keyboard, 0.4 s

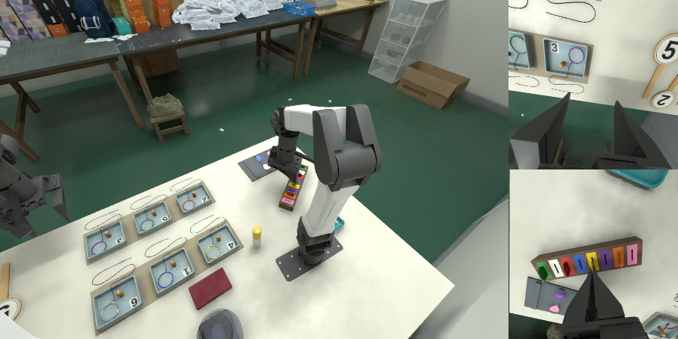R 138 587 488, -1 100 0, -39 0 -92, 0. L -520 515 278, -3 100 5, -86 0 -51, 75. Camera 644, 0 74 68, 100 0 0

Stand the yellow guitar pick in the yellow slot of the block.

R> d1 f12 k1 x1
